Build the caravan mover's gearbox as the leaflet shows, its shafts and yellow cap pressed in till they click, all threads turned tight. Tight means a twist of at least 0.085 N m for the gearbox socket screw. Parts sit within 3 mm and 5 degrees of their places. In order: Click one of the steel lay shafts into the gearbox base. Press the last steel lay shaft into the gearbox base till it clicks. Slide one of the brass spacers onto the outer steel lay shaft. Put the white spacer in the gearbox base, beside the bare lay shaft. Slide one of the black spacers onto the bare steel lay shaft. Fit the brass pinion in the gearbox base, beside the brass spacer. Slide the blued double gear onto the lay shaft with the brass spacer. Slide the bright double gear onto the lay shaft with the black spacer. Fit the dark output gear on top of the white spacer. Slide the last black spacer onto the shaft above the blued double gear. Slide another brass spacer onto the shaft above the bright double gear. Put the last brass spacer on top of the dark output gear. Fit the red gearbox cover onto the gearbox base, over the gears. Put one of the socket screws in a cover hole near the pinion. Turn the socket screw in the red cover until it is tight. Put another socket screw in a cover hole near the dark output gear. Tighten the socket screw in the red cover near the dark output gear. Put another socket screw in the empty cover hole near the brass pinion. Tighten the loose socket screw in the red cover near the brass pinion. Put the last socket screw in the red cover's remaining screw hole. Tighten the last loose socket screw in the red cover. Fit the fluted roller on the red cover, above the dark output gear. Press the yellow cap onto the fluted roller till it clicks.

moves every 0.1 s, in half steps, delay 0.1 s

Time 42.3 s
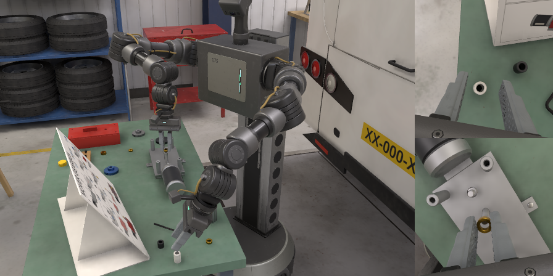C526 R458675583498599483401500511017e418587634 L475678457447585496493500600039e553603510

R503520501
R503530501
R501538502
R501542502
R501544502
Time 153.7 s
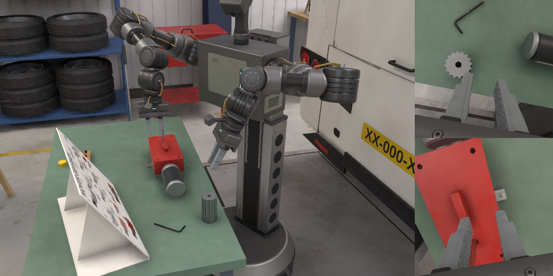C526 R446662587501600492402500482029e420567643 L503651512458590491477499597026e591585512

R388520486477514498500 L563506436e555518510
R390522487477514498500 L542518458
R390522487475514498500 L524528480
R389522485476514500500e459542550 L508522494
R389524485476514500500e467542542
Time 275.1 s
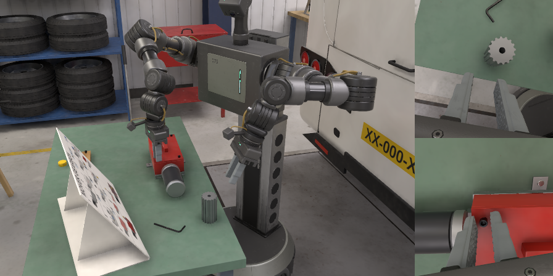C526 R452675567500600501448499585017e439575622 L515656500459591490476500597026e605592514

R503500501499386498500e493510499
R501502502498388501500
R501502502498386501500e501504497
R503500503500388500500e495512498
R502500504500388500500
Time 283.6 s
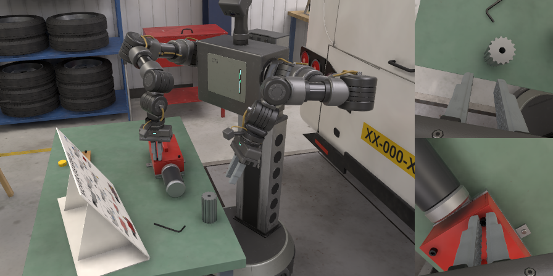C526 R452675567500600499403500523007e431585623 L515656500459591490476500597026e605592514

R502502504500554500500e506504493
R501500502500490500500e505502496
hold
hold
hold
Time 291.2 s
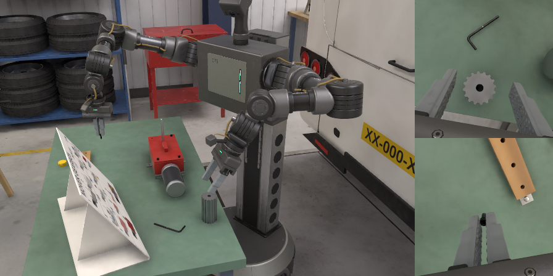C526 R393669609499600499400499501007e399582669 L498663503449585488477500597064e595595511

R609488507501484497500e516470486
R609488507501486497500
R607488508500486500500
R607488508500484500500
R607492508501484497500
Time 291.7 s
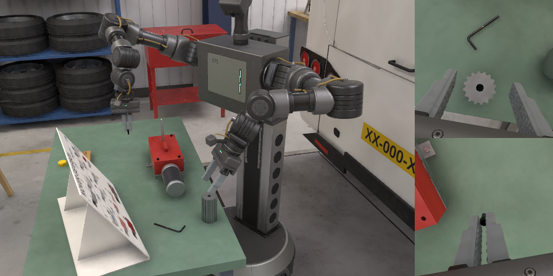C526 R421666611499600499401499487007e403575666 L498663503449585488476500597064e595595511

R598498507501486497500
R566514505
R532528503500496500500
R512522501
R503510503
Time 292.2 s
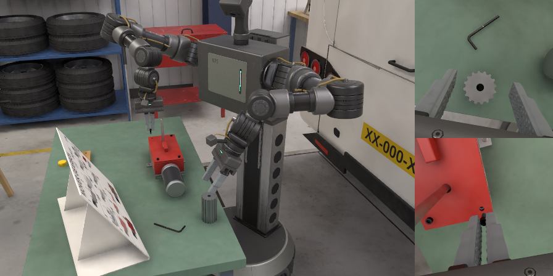C526 R440667612500600500403500477007e407574658 L498663503449585488476500597064e595595511

hold
hold
hold
hold
hold
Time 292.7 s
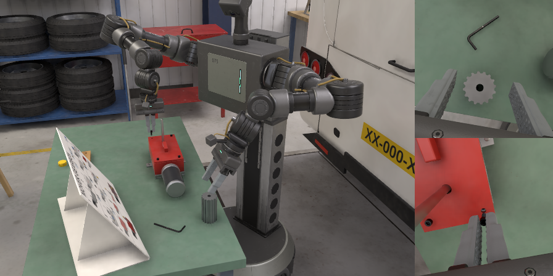C526 R441668612500600500403500477007e406575657 L498663503449585488476500597064e595595511

hold
R503506503
R503512503
R503516503e499508494
R501516502
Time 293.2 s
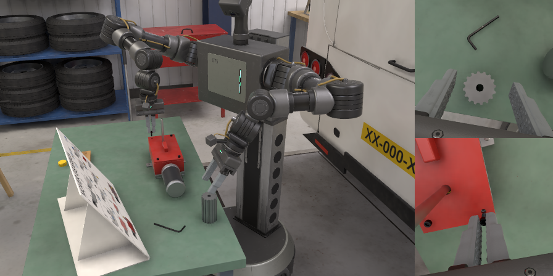C526 R441669612500600500403500477007e406576657 L498663503449585488476500597064e595595511

R501514502
R503512501
R503508501
hold
hold
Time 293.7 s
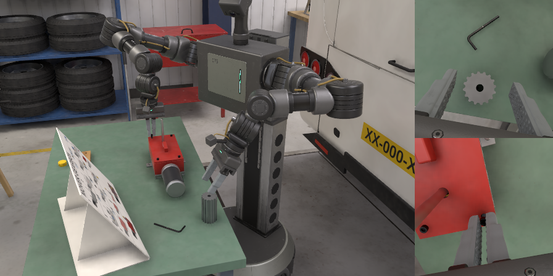C526 R441672612500600500403500477007e406577656 L498663503449585488476500597064e595595511

R503500501
hold
R503502501
R503504501
R501508502
R501510502
R501510502
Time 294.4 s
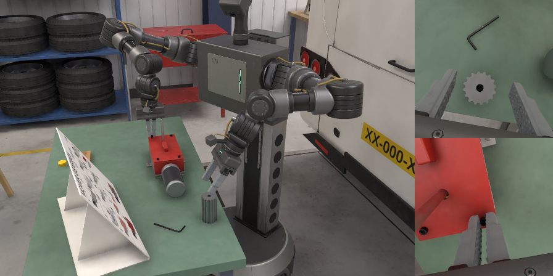C526 R441673612500600500403500476007e406578655 L498663503449585488476500597064e595595511

R501508502
hold
hold
hold
R501502502
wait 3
R501502502500500500510
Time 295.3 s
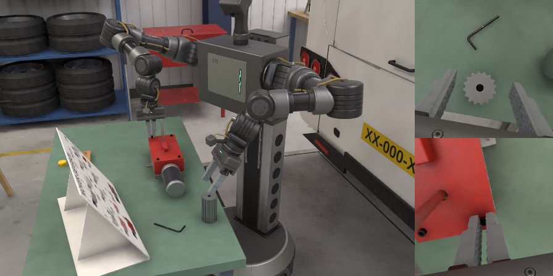C526 R441674612500600500403500476007e406579655 L498663503449585488476500597064e595595511

hold
R501504502
hold
R503502501500484500500
R503500501500442500500
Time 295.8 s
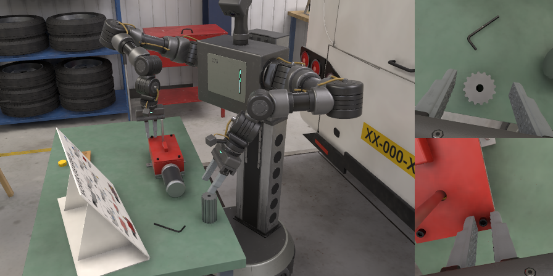C526 R441674612500600500403500475017e406579655 L498663503449585488476500597064e595595511

R503500501500408500500
R503500501500394500500
R501502502500392500500e504494498
R501502502500392500500
R501500502500394500500
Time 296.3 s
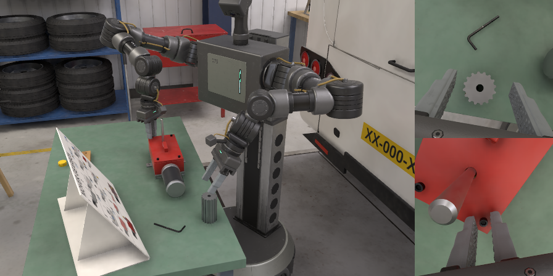C526 R441675612500600500455500411017e406578655 L498663503449585488476500597064e595595511

R503500501500392500500
R501502502500426500482e500494500
R501502502500510500500
R503500501500580500500
R503500501500610500500
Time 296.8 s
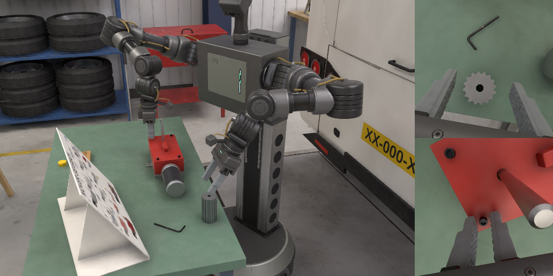C526 R441674612500600500496500400017e407576654 L498663503449585488477500597064e595595511

R501502502500614500500e496510500
R501502502498614501500
R501502502498614501500
R501500502500612500500
R501500502500578500508e501504497
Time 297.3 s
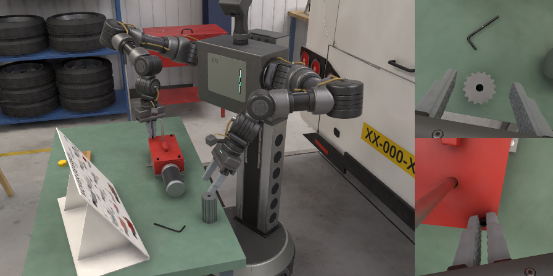C526 R441675612500600500412500453008e406579655 L498663503449585488477500597064e595595511

R501500502500494500500
R501500502500420500500
R503502501500390500500
R503502501498386501500e506496495
R501502502498386501500
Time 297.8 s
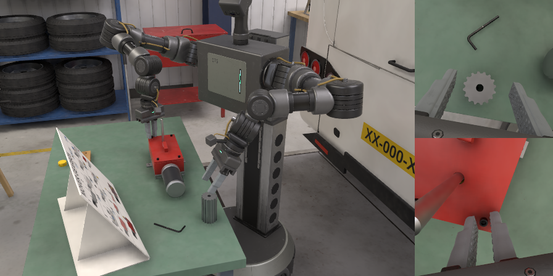C526 R441675612500600500434500425016e406579655 L498663503449585488476500597064e595595511

R501500502500386500500
R501500502500388500500e506494495
R503500501500420500483
R503502501500508500500
R501502502500580500500
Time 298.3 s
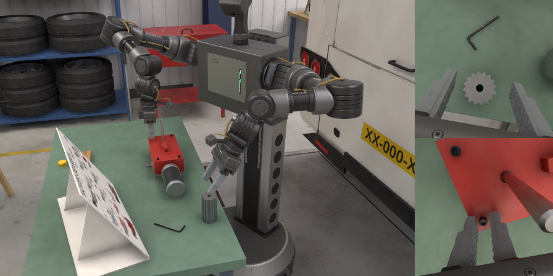C526 R441674612500600500512500401016e407576655 L498663503449585488476500597064e595595511

R501502502500608500500
R500502500498614501500e497508499
R500502500500614500500
R501502502500614500500
R501502502500614500500
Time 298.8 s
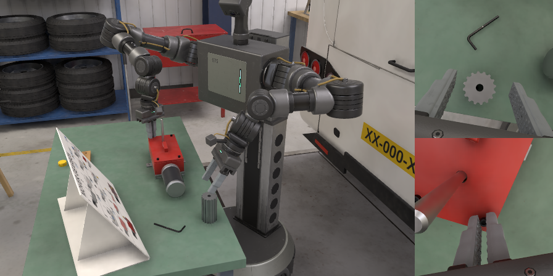C526 R441675612500600500423500436008e406578655 L498663503449585488476500597064e595595511

R501502502500578500510
R501502502499492503509e503498497
R501502502499420503500
R503500501500390500500
R503500501500386500500e504494498
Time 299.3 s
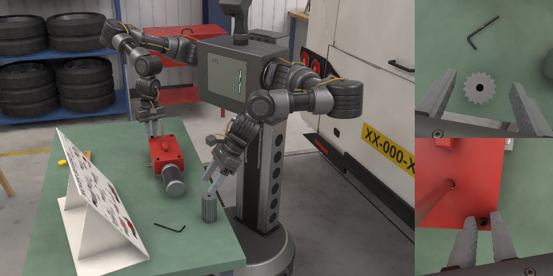C526 R441675612500600500420499440017e406579655 L498663503449585488476500597064e595595511

R501502502500388500500
R501500502500388500500
R503500501500386500500
R503502501500420500483e503494497
R501502502500506500500
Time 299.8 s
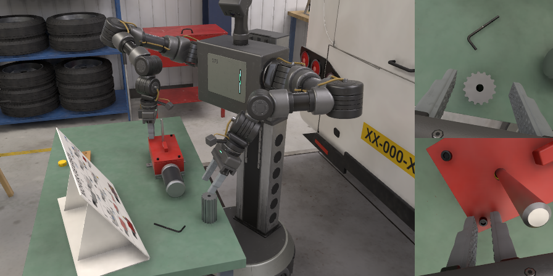C526 R441675612500600500509500400017e407577655 L498663503449585488476500597064e595595511

R501500502500580500500
R501502502500608500500
R503502501500614500500e497510499
R503502501500614500500
R502502499500614500500
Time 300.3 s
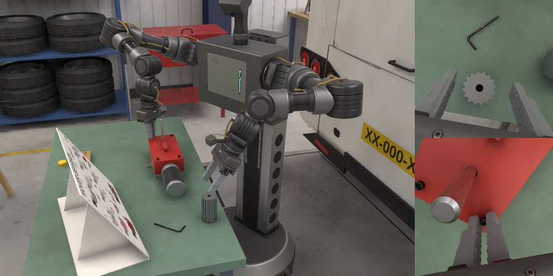C526 R441675612500600500439500421008e406578655 L498663503449585488476500597064e595595511

R502502499500614500500
R502502499498580501510
R502502499498494501509e501498497
R502502499500420500500e502490499
R501502502500388500500
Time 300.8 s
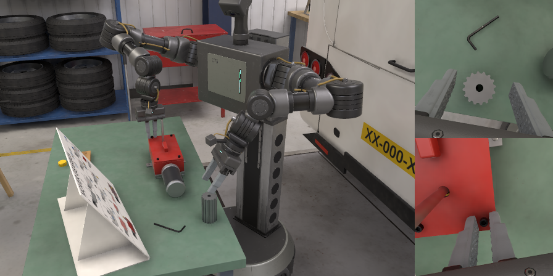C526 R441675612500600500409500458018e406579655 L498663503449585488477500597064e595595511

R501500502500388500500
R501500502500386500500
R501500502500388500500e504494498
R503500501500386500500
R503500501500420500483
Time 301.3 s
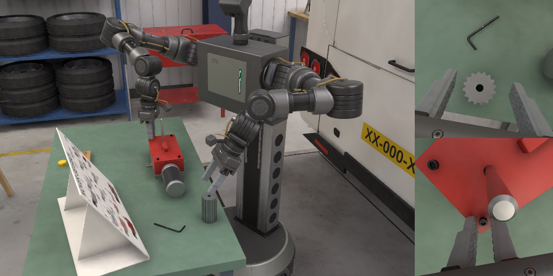C526 R441675612500600500491500400017e407577654 L498663503449585488476500597064e595595511

R503502503500508500500
R502502504500580500500e496508500
R501502502500610500500
R500502500498614501500
R500502500498614501500e495510503
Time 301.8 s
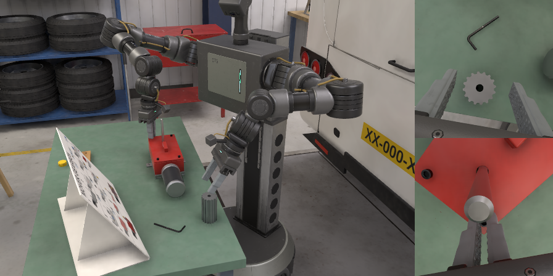C526 R441675612500600500456500410008e407578654 L498663503449585488476500597064e595595511

R501502502500614500500
R501502502500612500500
R501502502500578500510
R501502502500492500508e501500497
R501502502500420500500e505494496
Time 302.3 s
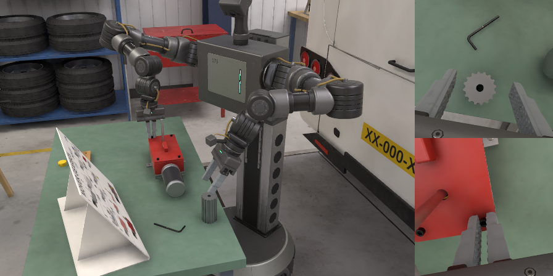C526 R441675612500600500404500473015e406580655 L498663503449585488476500597064e595595511

R503500501498390501500
R503502501500386500500
R501502502500386500500
R501500502500386500500e504492498
R501500502500386500500
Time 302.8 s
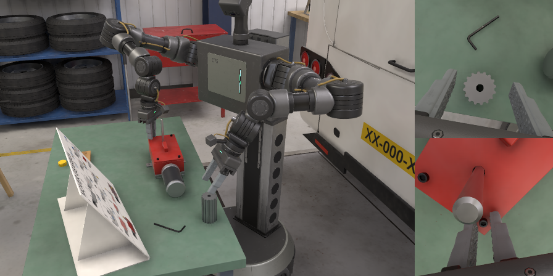C526 R441675612500600500470500405016e406578654 L498663503449585488476500597064e595595511

R503500501500404500500
R503502501500446500500
hold
hold
hold
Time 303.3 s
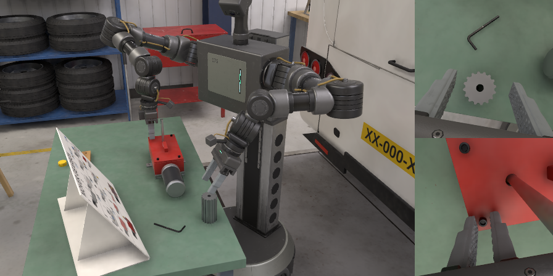C526 R441675612500600500525500403016e407577654 L498663503449585488476500597064e595595511

hold
R503500503500546500483
R501500502500594500500e498506501
R501502502500612500500
R500502500498612501500
R500502500498612501500
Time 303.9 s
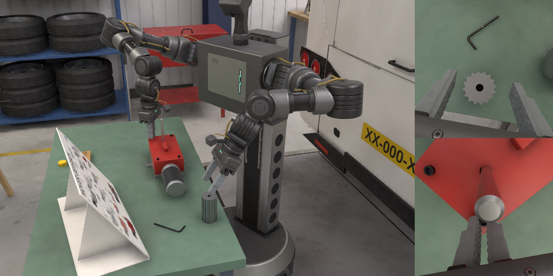C526 R441675612500600500462500408009e407578654 L498663503449585488476500597064e595595511

R501502502500614500500e497508499
R501502502500614500500
R501502502500598500510
R501502502500520500508
R501502502500436500500
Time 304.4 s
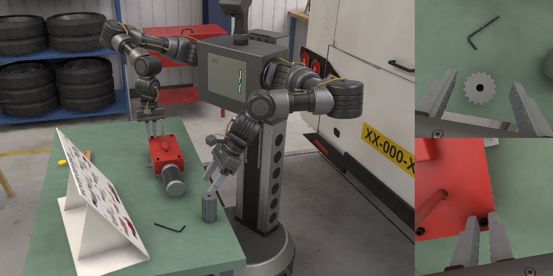C526 R441675612500600500403500474018e406580655 L498663503449585488476500597064e595595511

R503500501500396500500e505492496
R503500501498388501500
R503500501498386501500
R501502502500386500500
R501502502500386500500e505490497
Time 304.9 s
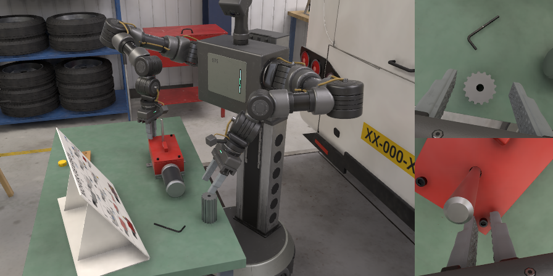C526 R441675612500600500465500406016e406578655 L498663503449585488476500597064e595595511

R501500502500402500483
R503500501500480500500
R503502501500564500500
R503502501500604500500
R503502501500614500500
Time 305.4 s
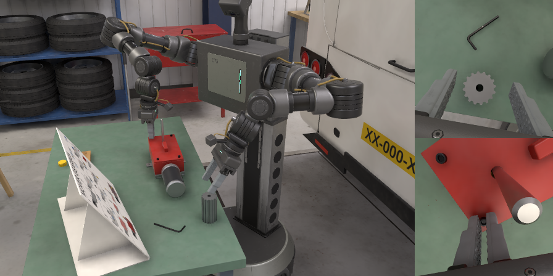C526 R441675612500600500482500402008e407577655 L498663503449585488477500597064e595595511

R503502501500614500500e497510499
R502502499500616500500
R502502499500614500500
R502502499500598500510
R502502499498520501509e501502497
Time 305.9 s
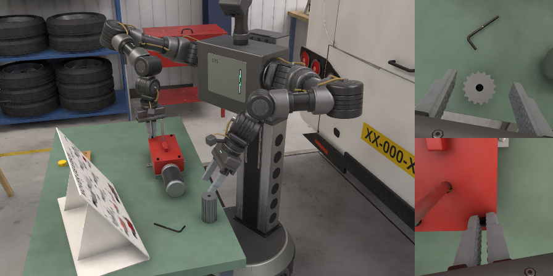C526 R441675612500600500406500466008e406580655 L498663503449585488476500597064e595595511

R502502499498436501500
R503502501500394500500
R502500504500388500500
R501500502500386500500e504492498
R501502502500386500500
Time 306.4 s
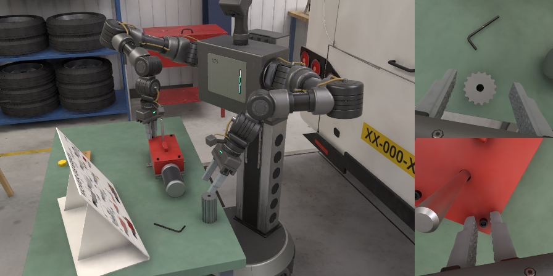C526 R441675612500600500446500416017e406579655 L498663503449585488476500597064e595595511

R503500501500386500500
R503500501500404500483
R501502502500480500500e501498497
R501502502500562500500
R501500502500604500500
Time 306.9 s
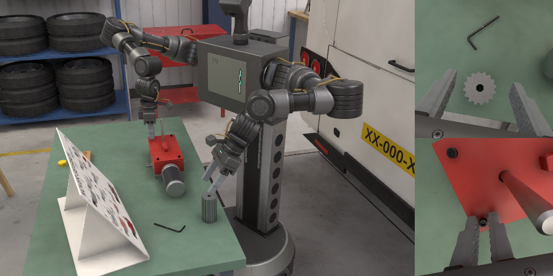C526 R441675612500600500502500400009e407577654 L498663503449585488477500597064e595595511

R503500501500614500500
R503500501500616500500e497510499
R503500501498608501500
R502500499498582501500
R502500499500554500500
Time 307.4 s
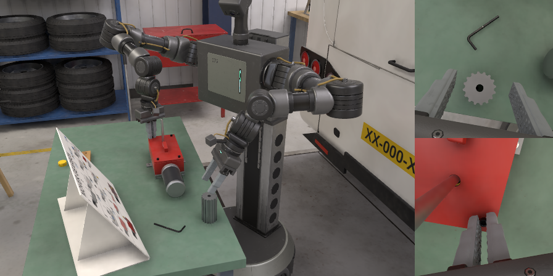C526 R441675612500600500417500444008e406579655 L498663503449585488477500597064e595595511

R502500499500540500500
R502500499500538500500
R502500499500536500500
R502500499500526500510
R502500499500476500508e504496498
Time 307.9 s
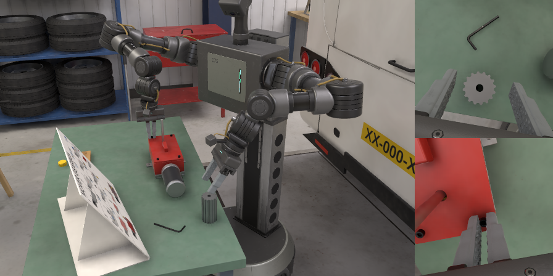C526 R441675612500600500402500478008e405580655 L498663503449585488476500597064e595595511

R502500499498420501500
R501502502498392501500
R502502504500386500500
R502502504500386500500e505492496
R501500502500386500500
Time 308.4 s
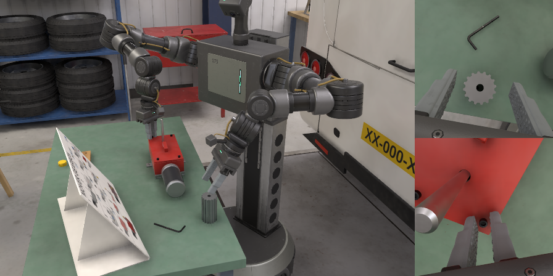C526 R441675612500600500446500416016e406579655 L498663503449585488476500597064e595595511

R501500502500386500500
R503502501500402500483
R501502502500480500500
R502500499500564500500e499504498
R503500501500606500500
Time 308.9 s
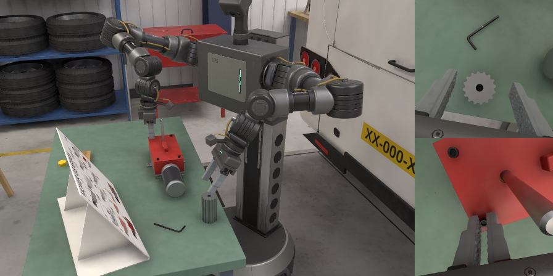C526 R441675612500600500502500400009e407578654 L498663503449585488477500597064e595595511

R503502501500614500500
R501502502500614500500
R501502502500612500500e499508498
R501502502501614502500
R501502502501598502510
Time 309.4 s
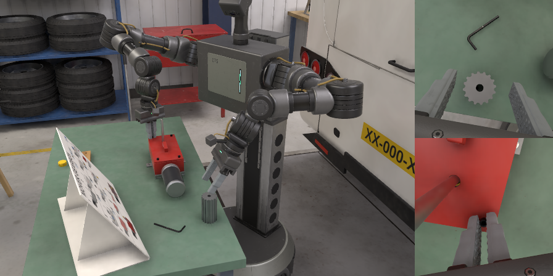C526 R441675612500600500415500447009e406579655 L498663503449585488476500597064e595595511

R503502501500522500508
R502502499500436500500
R502502499498394501500e504494498
R501500502498386501500
R502500504500386500500
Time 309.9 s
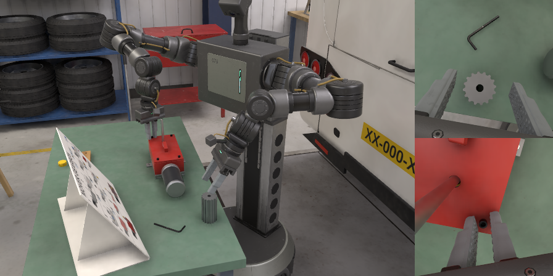C526 R441675611500600499430500429017e406579654 L498663503449585488476500597064e595595511

R502500504500388500500
R501500502500386500500e506492495
R501500502500402500483
R503500501500480500500
R503502501500564500500
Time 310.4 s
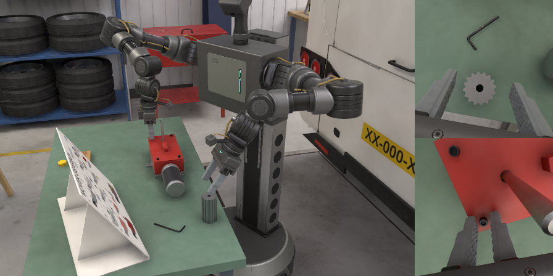C526 R441675612500600500514500401017e407577654 L498663503449585488476500597064e595595511

R501502502500604500500
R500502500500614500500e497510499
R501502502500614500500
R501502502500614500500
R501502502500612500500
